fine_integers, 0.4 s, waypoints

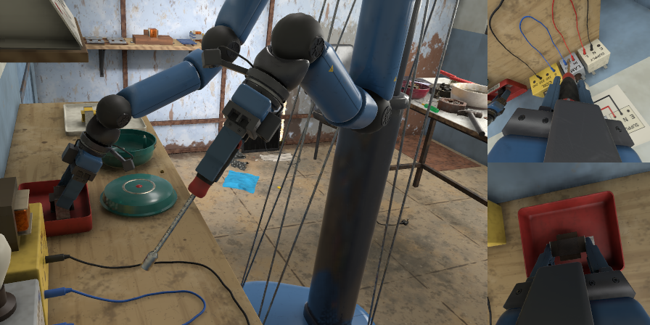R 657 -29 847, 52 1 -85, 2 -100 0, 60. L 450 375 1082, 59 16 -79, 42 78 47, 33. Base. Camera 628 903 1350, -36 -84 -41, -93 36 8
65697,-2911,84738,-30145,-303,-8529,5977,44971,37510,108215,7643,24300,4686,3287,0,0,0

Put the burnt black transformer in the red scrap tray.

65601,-2917,84806,-30080,-401,-8570,7576,44905,37478,108278,7843,24262,4726,19,13,38,4
